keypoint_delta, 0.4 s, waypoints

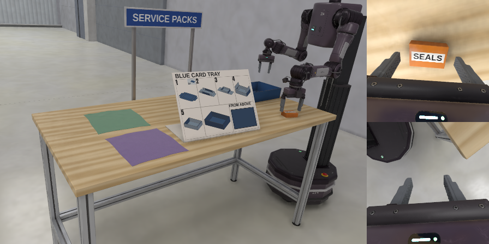R 640 417 2181, 0 100 0, -100 0 5, 60. L 630 491 1524, 0 100 -1, 96 0 29, 105. Base. Camera 533, 2 37 93, 100 -7 0

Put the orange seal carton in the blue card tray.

R500500501500500500500500499 L500500499495500501504500503 B500500500
